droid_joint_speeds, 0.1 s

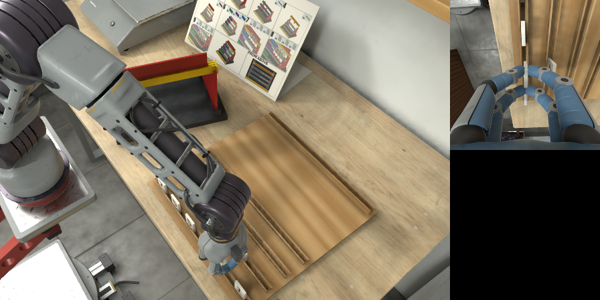R joints 64 30 104 0 46 -62, 521 -489 78, 0 0 -100, 100 -3 0, 1, tips 19 -6 147, 18 11 147, -18 6 146, -18 -6 145. Torso joints 413. Base. Camera 332 -745 900, 36 47 -80, 79 -61 0

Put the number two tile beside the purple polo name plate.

[-0.12, -0.35, 0.12, 0.00, 0.22, 0.46, 1.00, 0.000, 0.000, 0.000, 0.000, 0.000, 0.000, 0.000, 0.000, 0.000, 0.000, 0.000, 0.000, 0.000, 0.000, 0.000, 0.00]
